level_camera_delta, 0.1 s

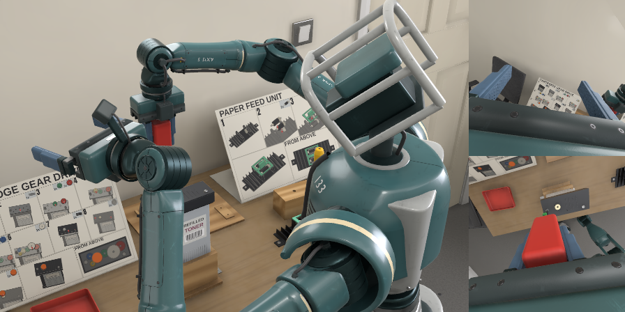R -170 731 1272, -1 100 1, 84 1 54, 42. L -260 505 895, -77 11 63, 63 -6 78, 110. Base. Camera 1184, 0 52 86, 100 0 0

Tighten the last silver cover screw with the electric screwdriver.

R499509501500500500484 L499500501 B500500500
